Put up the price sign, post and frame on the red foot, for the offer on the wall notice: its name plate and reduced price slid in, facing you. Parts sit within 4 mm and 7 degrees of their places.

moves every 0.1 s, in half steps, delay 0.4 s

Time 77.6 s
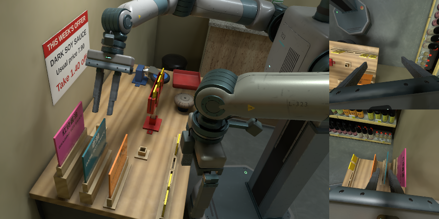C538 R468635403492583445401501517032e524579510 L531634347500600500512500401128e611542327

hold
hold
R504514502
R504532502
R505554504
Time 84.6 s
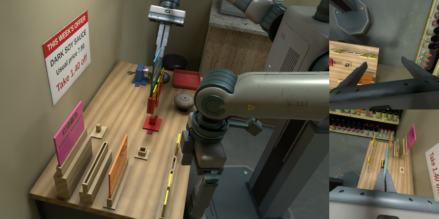C538 R507622476490581442402500518004e543567595 L531634347500600500512500401128e611543326

R502512503
R501512502
R501514502
R503514501
R504514502
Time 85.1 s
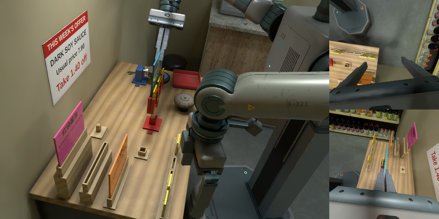C538 R508625476490581442402500518004e542568595 L531634347500600500512500401128e611543326

R504512502
R504512502
R503512501
R501512502
R501512502
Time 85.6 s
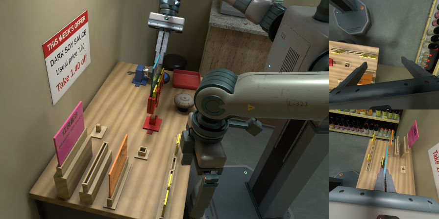C538 R507628476490581442402500518004e542570595 L531634347500600500512500401128e611543326

R501512502
R504514502
R504514502
R504514502
R501510502
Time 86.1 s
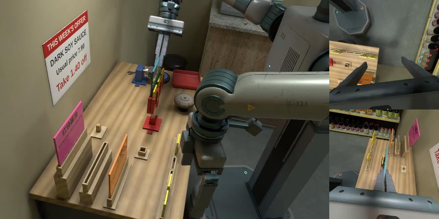C538 R507631476490581442402500518004e541571596 L531634347500600500512500401128e611543326

hold
hold
hold
R503502501500500500528
hold
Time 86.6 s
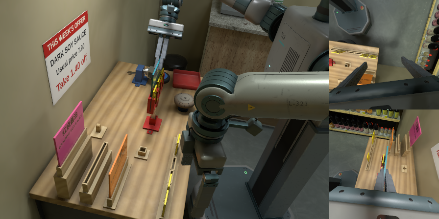C538 R508634476490581442402500518004e541573596 L531634347500600500512500401128e611543326

hold
hold
R501494502
R501480502e501488497
R501460502500500500510e503478498
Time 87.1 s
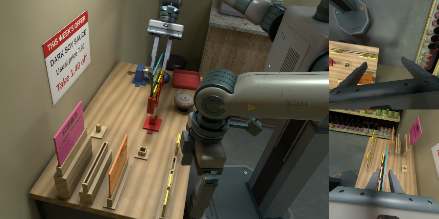C538 R508634476490581442402500518032e541573596 L531634347500600500512500401128e611543327

R501432502e507464496
R508408505500500500540
R526394512500500500540
R549396521500500500540
R571420533500500500538
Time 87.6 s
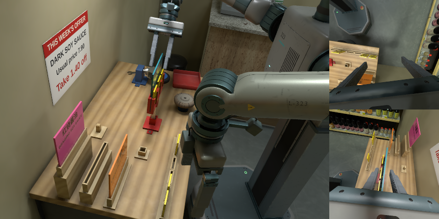C538 R507631476490581442402500518042e541572596 L531634347500600500512500401128e611543326

R581446538500500500517
R572470535e537484536
R551482524
R527492513
hold
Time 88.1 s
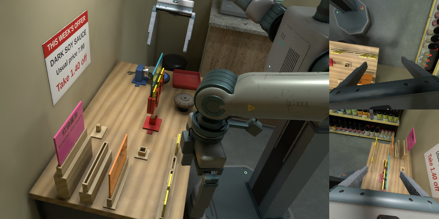C538 R515611479489581442402500518127e546563599 L531634347500600500512500401128e611543326

hold
R503498501
hold
hold
hold
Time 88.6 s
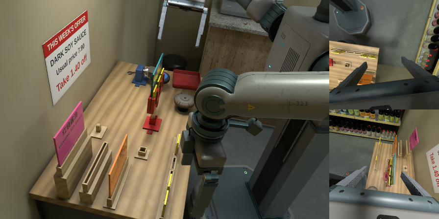C538 R523609483489581442402500518127e552560604 L531634347500600500512500401128e611543327

hold
hold
hold
R503500501
hold
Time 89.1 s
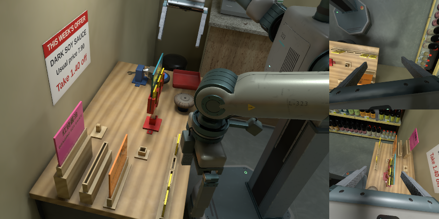C538 R523608483490581442402500518127e552560604 L531634347500600500512500401128e611543327

hold
hold
hold
hold
hold
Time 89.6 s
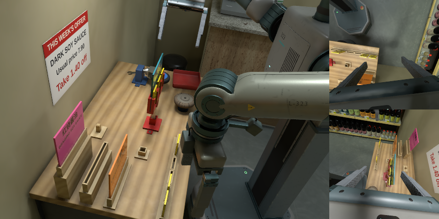C538 R523608483490581442402500518127e552560604 L531634347500600500512500401128e611543327

done
